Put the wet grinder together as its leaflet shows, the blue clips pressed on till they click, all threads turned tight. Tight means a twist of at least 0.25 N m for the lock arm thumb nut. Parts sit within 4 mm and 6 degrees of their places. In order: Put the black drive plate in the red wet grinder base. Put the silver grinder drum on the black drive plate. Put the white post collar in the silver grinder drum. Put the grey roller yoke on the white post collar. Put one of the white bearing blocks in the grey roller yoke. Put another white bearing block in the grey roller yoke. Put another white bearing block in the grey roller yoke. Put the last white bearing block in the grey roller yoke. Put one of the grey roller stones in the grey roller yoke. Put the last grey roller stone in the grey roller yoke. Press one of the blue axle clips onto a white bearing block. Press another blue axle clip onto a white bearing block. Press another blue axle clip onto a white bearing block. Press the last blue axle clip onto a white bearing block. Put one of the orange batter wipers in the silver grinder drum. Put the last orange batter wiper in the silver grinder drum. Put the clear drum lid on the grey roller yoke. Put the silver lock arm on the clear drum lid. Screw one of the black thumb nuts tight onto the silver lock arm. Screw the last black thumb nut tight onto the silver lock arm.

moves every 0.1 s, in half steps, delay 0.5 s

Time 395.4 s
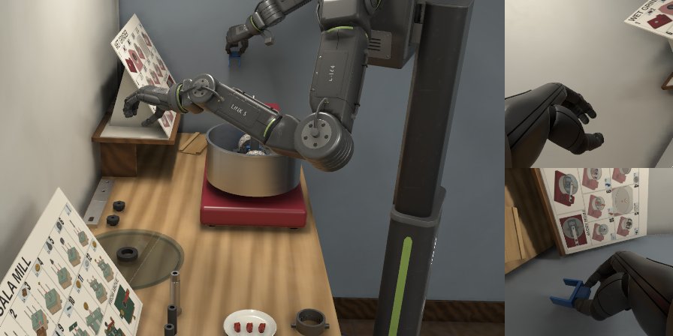C524 R490627762491581558401500486007t513525604i513552605m506538553r492534548l482534544e581552747 L441626592447582522575557468023t512478604i518443606m503443606r489442602l477441592e539611526

B466539537
B461544542
B458548546
B456550548
B455551549
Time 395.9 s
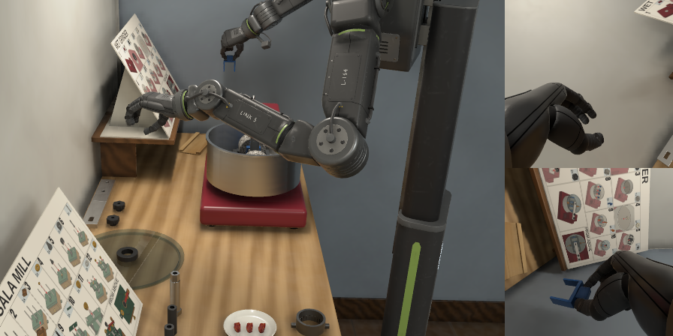C524 R485628744488581557402500479007t513525604i513552605m506538553r492534548l482534544e577552734 L447626571446582518577557473023t512478604i518443606m503443606r489442602l477441592e549610510

B456550548
B458548546
B461544542
Rt500514496r500501499l500501499 B466540538
B472533532
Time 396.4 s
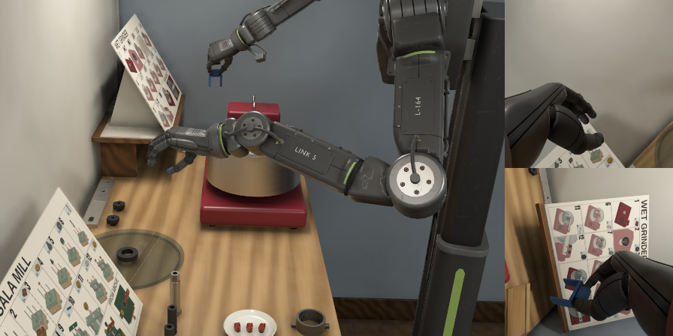C524 R477627687477581554408500461007t513525604i513552605m506538553r492534548l482534544e569552699 L471626510443582508581557488023t512478604i518443606m503443606r489442602l477441592e579611475

B478526524
B485517516
B493509508
hold
hold
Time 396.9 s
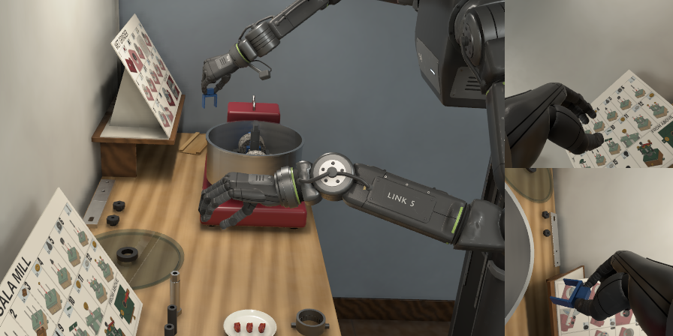C524 R477627647470580551414500450007t513525604i513552605m506538553r492535547l482535543e566552668 L495626471442582501582558499023t512478604i518443606m503443606r489442602l477441592e610611447

hold
hold
R507494496500500500500
hold
hold
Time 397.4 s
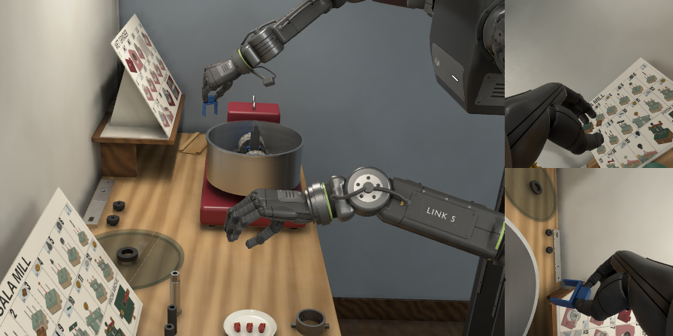C524 R478628639469581550415500447007t512525604i513552605m506538553r492535547l482535543e567552661 L501626463443582499582557501023t512478604i518443606m503443606r489442602l477441592e617611442

hold
R525504494500508500500
R552508486500518500500
R578506475501530502500
R590498472501540502500
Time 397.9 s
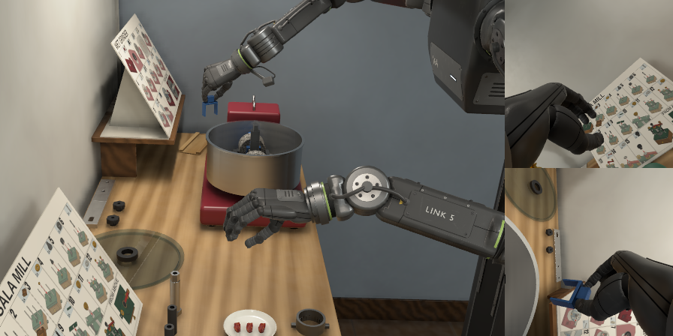C524 R478627639469581550415500447007t512525604i513552605m506538553r492535547l482535543e567552661 L501626463442582499582558501023t512478604i518443606m503443606r489442602l477441592e617611442

R591492469503546501500
R587488471503548501500
R578496474503548501500e482508489
R566510477503544501500e472510484
R555544481502530499500t502514496i502487496r499501500e466518479
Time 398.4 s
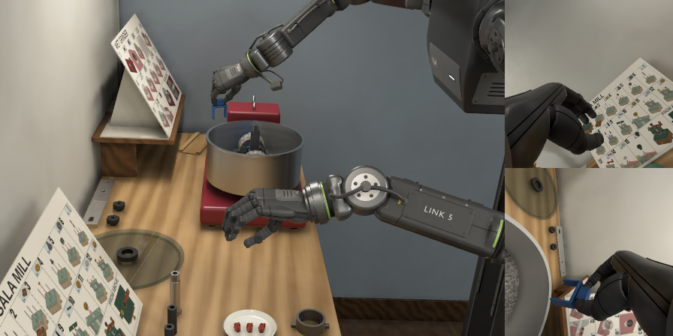C524 R490628635477581554407499462007t512525604i513552605m506538553r492535547l482535543e571554663 L501626463442582499582558501023t512478604i518443606m503443606r489442602l477441592e617611442

R545576484
R534592487
R522592491500502500500
R515576493
R509554495
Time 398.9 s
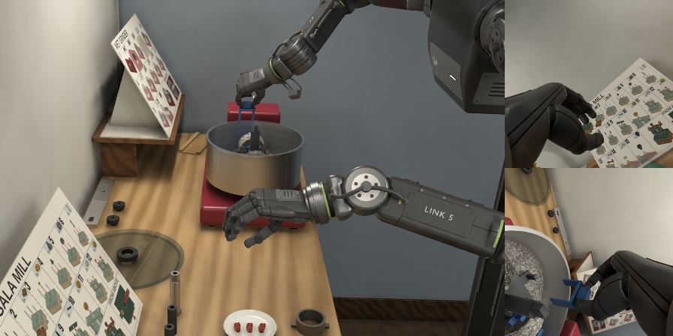C524 R504630631492580559401499489007t512525604i513552605m506538553r492535547l482535543e568557662 L501626463443582499582557501023t512478604i518443606m503443606r489442602l477441592e617611442

R507530496
hold
hold
R503500501
hold
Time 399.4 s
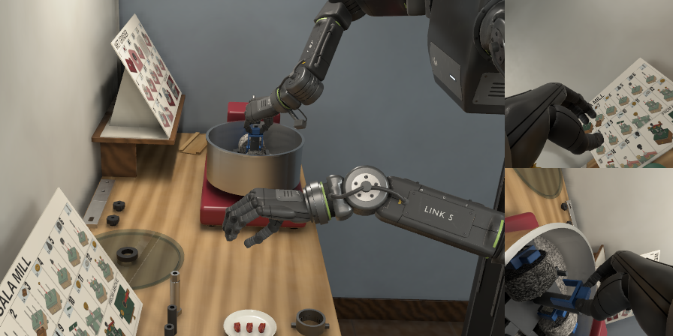C524 R508647629494580560400499492007t513525604i513552605m506538553r491536547l482535543e563565658 L501626463443582499582557501023t512478604i518443606m503443606r489442602l477441592e617611442

hold
R502502499498500501500
R501506502496498501500
R501510504492494500500
R502510506492494502500
R504512505
